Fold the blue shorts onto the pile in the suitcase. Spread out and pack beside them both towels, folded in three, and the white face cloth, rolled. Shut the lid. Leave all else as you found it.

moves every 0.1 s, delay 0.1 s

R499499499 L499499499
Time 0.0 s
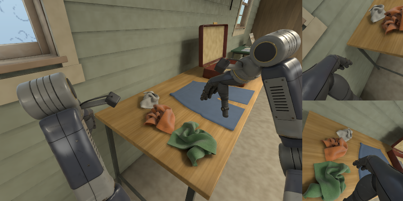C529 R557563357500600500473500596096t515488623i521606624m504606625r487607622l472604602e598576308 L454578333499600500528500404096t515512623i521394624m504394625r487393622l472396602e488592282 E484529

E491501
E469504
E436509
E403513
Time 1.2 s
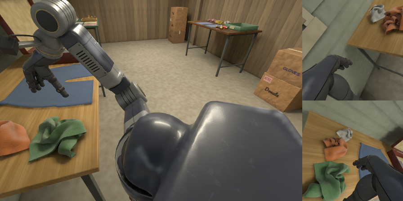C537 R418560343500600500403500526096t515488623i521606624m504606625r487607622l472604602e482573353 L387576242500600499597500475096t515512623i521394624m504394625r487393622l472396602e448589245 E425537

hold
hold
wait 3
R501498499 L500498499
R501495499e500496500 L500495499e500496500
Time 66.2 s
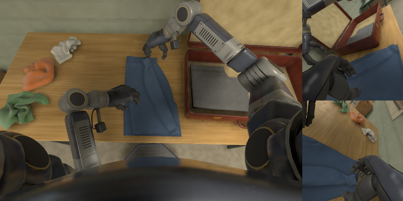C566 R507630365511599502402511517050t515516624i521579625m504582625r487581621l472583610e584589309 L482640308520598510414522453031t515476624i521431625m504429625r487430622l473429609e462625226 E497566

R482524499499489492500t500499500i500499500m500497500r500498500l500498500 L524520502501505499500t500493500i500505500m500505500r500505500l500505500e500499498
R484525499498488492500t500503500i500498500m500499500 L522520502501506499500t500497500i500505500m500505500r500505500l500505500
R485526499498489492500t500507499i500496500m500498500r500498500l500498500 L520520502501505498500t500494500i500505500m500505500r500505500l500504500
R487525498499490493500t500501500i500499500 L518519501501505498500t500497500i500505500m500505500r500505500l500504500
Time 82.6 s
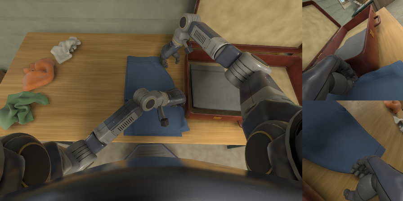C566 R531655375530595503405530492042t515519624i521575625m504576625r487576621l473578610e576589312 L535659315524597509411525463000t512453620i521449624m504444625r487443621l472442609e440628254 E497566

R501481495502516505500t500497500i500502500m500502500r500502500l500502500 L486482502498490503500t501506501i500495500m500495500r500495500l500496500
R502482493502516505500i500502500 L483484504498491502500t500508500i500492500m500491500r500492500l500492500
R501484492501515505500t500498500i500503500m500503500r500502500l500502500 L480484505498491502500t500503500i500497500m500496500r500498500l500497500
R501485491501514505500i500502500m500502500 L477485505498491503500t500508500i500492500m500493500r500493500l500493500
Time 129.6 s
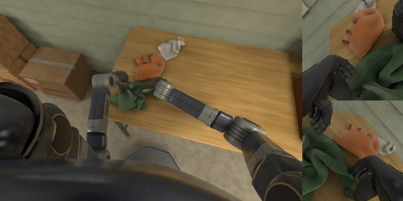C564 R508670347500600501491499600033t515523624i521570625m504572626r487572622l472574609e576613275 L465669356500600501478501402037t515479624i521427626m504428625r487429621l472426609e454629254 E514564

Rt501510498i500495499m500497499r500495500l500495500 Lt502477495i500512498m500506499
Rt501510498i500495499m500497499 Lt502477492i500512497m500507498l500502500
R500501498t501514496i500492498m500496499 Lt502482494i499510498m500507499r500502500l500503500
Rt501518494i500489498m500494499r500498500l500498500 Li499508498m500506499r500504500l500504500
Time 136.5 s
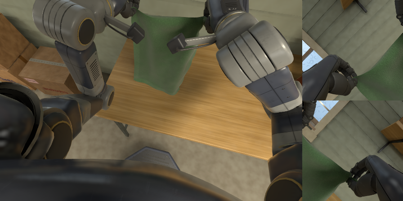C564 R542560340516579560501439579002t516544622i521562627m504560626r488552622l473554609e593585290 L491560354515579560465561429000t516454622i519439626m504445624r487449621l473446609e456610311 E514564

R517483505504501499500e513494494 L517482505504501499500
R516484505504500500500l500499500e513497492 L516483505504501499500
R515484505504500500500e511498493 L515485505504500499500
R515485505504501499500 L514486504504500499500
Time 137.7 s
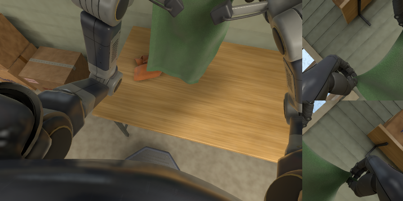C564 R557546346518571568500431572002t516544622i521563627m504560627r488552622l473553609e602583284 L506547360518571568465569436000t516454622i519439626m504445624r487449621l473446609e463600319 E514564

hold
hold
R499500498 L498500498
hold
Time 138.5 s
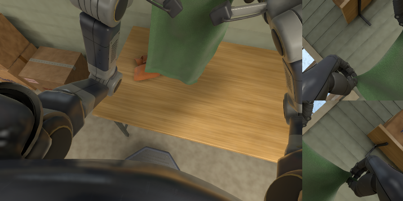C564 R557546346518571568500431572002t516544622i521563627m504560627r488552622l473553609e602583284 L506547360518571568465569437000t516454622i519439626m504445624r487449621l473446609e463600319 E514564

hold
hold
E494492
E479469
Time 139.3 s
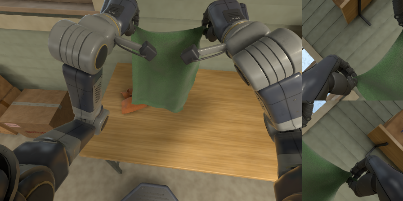C550 R538550349506571570488431571002t516544622i521563627m504560627r488552622l473553609e593587296 L485551355506571570476569432000t516454622i519439626m504445624r487449621l473446609e450604307 E505550

hold
hold
hold
hold
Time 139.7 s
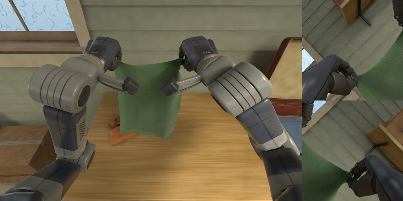C543 R528553350500571571482431570002t516544622i521563627m504560627r488552622l473553609e587589302 L475553351500571570482569430000t516454622i519439626m504445624r487449621l473446609e443607301 E500543

hold
hold
hold
hold
hold
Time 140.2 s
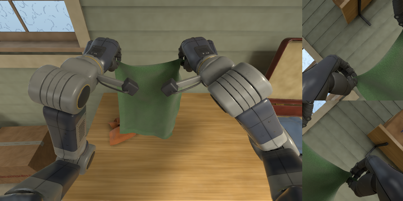C543 R527553350500571571482431570002t516544622i521563627m504560627r488552622l473553609e587589302 L475553351500571570482569430000t516454622i519439626m504445624r487449621l473446609e443607301 E500543

hold
hold
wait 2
B500496500
B500487500
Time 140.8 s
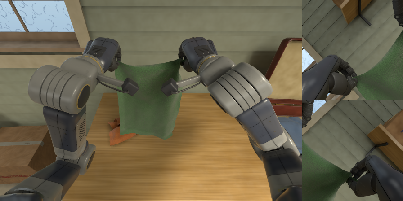C543 R527553350500571571482431570002t516544622i521563627m504560627r488552622l473553609e587589302 L475553351500571570482569430000t516454622i519439626m504445624r487449621l473446609e443607301 E500543

B500477500
B501467500
B501458500
B501450500
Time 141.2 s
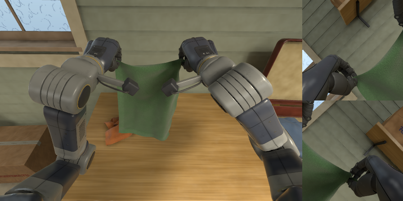C543 R528552350501571571482431570002t516544622i521563627m504560627r488552622l473553609e589590302 L475553351501571570482569430000t516454622i519439626m504445624r487449621l473446609e445607301 E500543

R502499498500500500500 B501444500
R500499498 L499499498500499500500 B501440500
B501439501
B501438501
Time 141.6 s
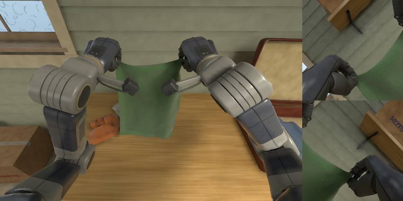C543 R527553350501571570482431570002t516544622i521563627m504560627r488552622l473553609e587589302 L475553351500571570483569430000t516454622i519439626m504445624r487449621l473446609e444607301 E500543

B501439500
L500500499 B501442500
B501448500
B500454500
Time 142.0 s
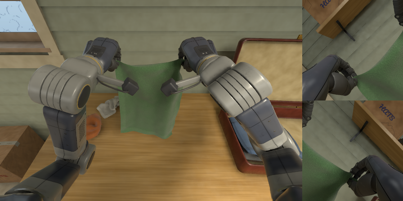C543 R527553350500571570482431570002t516544622i521563627m504560627r488552622l473553609e586589302 L474553351500571570483569430000t516454622i519439626m504445624r487449621l473446609e443607301 E500543

B500462500
B501471500
B501481500
B500491500
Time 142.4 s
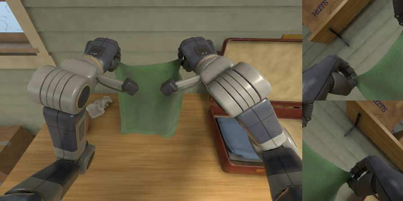C543 R527553350500571571482431570002t516544622i521563627m504560627r488552622l473553609e585589303 L474553351499571570483569430000t516454622i519439626m504445624r487449621l473446609e442607301 E500543

hold
hold
hold
hold
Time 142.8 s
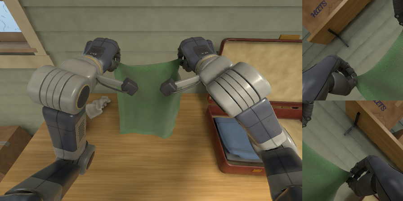C543 R527553350500571570482431570002t516544622i521563627m504560627r488552622l473553609e587589303 L474554351500571570483569430000t516454622i519439626m504445624r487449621l473446609e443607301 E500543

L503499499
hold
hold
hold
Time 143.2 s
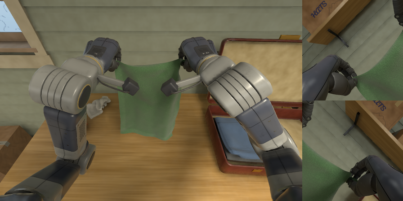C543 R527553350500571570482431570002t516544622i521563627m504560627r488552622l473553609e587589302 L475553351500571570483569430000t516454622i519439626m504445624r487449621l473446609e443607301 E500543

hold
hold
hold
hold
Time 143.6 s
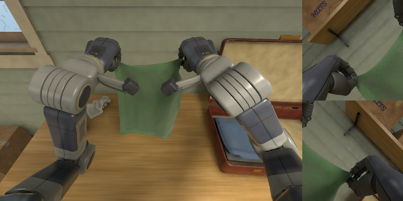C543 R527553350501571570482431570002t516544622i521563627m504560627r488552622l473553609e587589302 L475553351500571570483569430000t516454622i519439626m504445624r487449621l473446609e444607301 E500543

hold
hold
hold
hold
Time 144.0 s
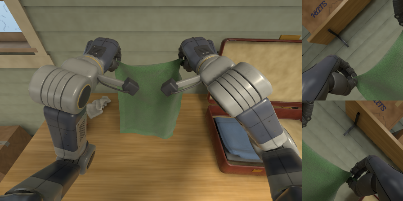C543 R527553350500571570482431570002t516544622i521563627m504560627r488552622l473553609e587589302 L475553351500571570483569430000t516454622i519439626m504445624r487449621l473446609e443607301 E500543

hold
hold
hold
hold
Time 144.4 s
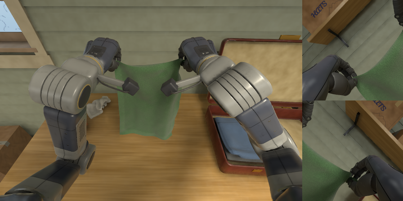C543 R527553350500571570482431570002t516544622i521563627m504560627r488552622l473553609e587589302 L475553351500571570483569430000t516454622i519439626m504445624r487449621l473446609e443607301 E500543

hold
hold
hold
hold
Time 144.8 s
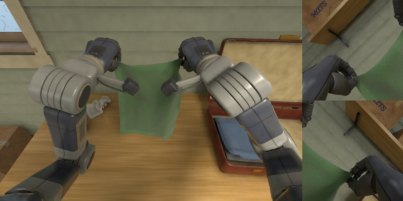C543 R527553350500571570482431570002t516544622i521563627m504560627r488552622l473553609e587589302 L475553351500571570483569430000t516454622i519439626m504445624r487449621l473446609e443607301 E500543

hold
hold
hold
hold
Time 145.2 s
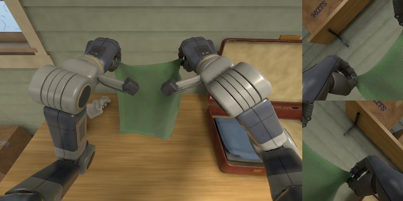C543 R527553350500571570482431570002t516544622i521563627m504560627r488552622l473553609e587589302 L475553351500571570483569430000t516454622i519439626m504445624r487449621l473446609e443607301 E500543

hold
Re490510500
Re477520501
Re470524501
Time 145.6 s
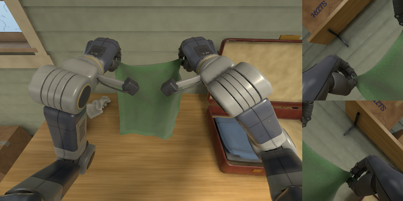C543 R527553350500571570482431570002t516544622i521563627m504560627r488552622l473553609e585591302 L475554351500571570483569430000t516454622i519439626m504445624r487449621l473446609e443607301 E500543

Re468523500
Re468521498
R500500503e475516497 L500499503
R501500513e488509497 L500499512
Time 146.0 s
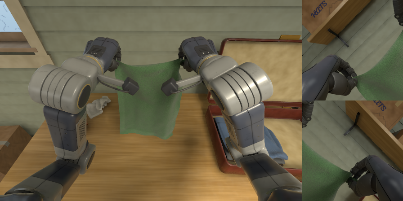C543 R527552350500571570482431570002t516544622i521563627m504560627r488552622l473553609e572600303 L475553351500571570483569430000t516454622i519439626m504445624r487449621l473446609e443606301 E500543

R501500521e498505497 L500500520
R501499525e502501498 L500500524
R501499526 L499500526
R501499526 L499499526
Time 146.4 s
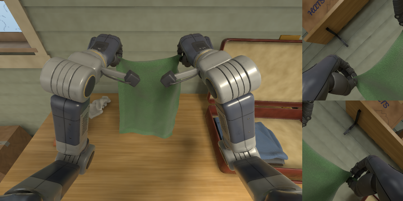C543 R528553360501571570482431570002t516544622i521563627m504560627r488552622l473553609e569602302 L475554361500572570483569429000t516454622i519439626m504445624r487449621l473446609e443606301 E500543

R500499526 L499499526
R500500527 L499499527
R500500528 L499499528
R501500529 L499499528
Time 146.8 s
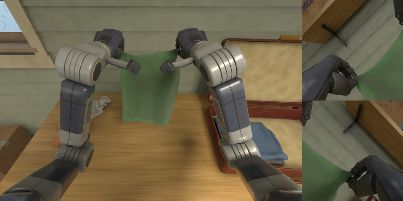C543 R528553371501571570482431570002t516544622i521563627m504560627r488552622l473553609e569602302 L474554372500572570483568429000t516454622i519439626m504445624r487449621l473446609e443605302 E500543

R501500529 L500499528
R501500529 L500499528
R501500528 L499500528502500500500
R501500527 L499500527
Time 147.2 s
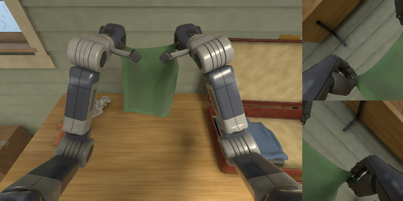C543 R528553385501571570482431570002t516544622i521563627m504560627r488552622l473553609e568599304 L474554385499572570483568429000t516454622i519439626m504445624r487449621l473446609e443602304 E500543

R500501526 L499499526501500499500
R500501525501500501500e500492505 L500500525
R500501524 L500500523
R501501523 L500501522
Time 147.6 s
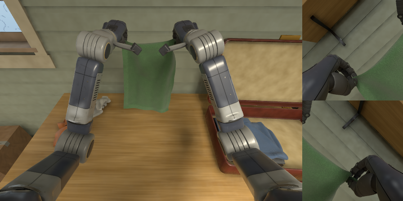C543 R528554397500571570482431570002t516544622i521563627m504560627r488552622l473553609e567596306 L474554398500571570483569430000t516454622i519439626m504445624r487449621l473446609e444599306 E500543

R500503522 L500502522
R500506521 L499506521
R500509521 L499508521
R500511520 L500511520
